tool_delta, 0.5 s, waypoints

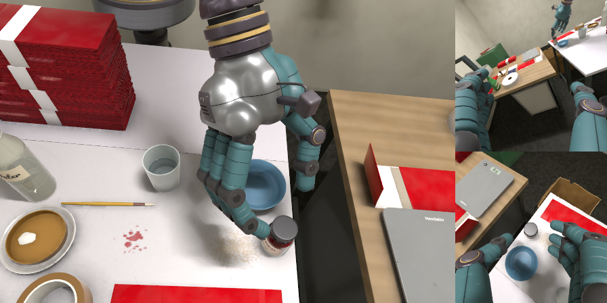R 109 426 216, 32 82 -47, -84 1 -54, 92, tips 0 -62 232, 37 59 234, 0 59 234, -37 59 234. L 492 307 968, -5 28 -96, -90 41 16, 202, tips 0 120 232, 37 -117 234, 0 -117 234, -37 -117 234. Camera 573, 6 82 57, 100 -7 0

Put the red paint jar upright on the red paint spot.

R482499590500500500474t500514500i500488500m500488500r500487500 L499500500
